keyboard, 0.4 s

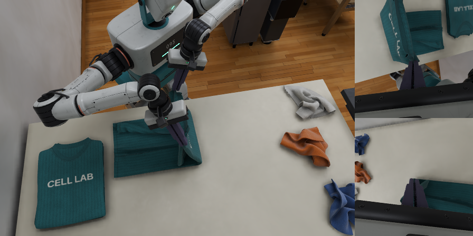R 5 805 323, 36 89 -27, -93 34 -11, 4. L -18 801 551, -27 95 -12, -95 -29 -11, 3. Base. Camera 1871, -2 89 46, 100 2 0

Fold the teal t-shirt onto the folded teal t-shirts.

R> d32 w11 q4 x3 L> d17 w9 q4 x3 B 0 0 -3.9
